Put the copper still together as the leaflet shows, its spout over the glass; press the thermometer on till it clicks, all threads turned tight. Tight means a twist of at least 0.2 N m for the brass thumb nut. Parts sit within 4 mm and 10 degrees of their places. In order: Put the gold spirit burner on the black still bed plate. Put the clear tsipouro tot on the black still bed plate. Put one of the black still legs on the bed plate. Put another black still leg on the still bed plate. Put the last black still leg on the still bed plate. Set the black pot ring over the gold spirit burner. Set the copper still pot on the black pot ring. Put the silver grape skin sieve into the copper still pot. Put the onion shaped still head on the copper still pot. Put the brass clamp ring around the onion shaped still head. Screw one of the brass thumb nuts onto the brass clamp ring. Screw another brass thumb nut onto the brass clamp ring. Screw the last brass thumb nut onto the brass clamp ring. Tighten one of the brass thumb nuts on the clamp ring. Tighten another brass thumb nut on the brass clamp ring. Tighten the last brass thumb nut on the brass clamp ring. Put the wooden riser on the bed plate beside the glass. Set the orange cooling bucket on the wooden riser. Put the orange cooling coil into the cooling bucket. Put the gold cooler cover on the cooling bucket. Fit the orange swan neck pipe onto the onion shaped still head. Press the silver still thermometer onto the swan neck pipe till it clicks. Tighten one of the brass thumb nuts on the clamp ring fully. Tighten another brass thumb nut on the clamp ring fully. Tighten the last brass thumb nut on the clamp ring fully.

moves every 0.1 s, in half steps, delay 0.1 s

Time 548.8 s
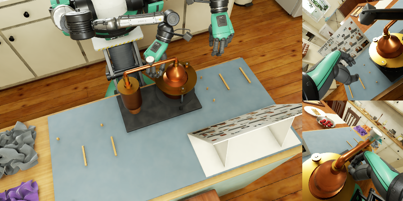C558 R499682395509599488425499434000t526550617i521560624m506567626r490543556l478542551e429634415 L553666408499600501483499599034t515478624i523429626m506428625r490460566l478461559e567651507

Rt483465506i502509501m500507500r500500503l501497503
Rt480462505m501504499r500499504l500499504
Rt478460504i501506501m502500499r500497504l500499503
Rt480468501m501497500r500498506l500499505
Rt501501501m501498500
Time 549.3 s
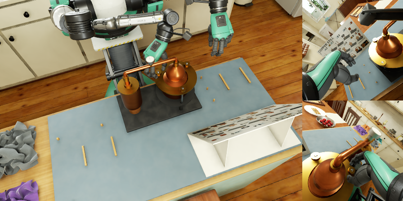C558 R499683396509599489425500433042t509514623i523569625m505574625r490541560l478540554e429634415 L553666408499600501483499599034t515478624i523429626m506428625r490460566l478461559e567652507

Rt509514502r500500504l501500504
Rt511517501l501500502
hold
Rt503505500r500500501
R500500502500498500500t501502500i500499500m500499500
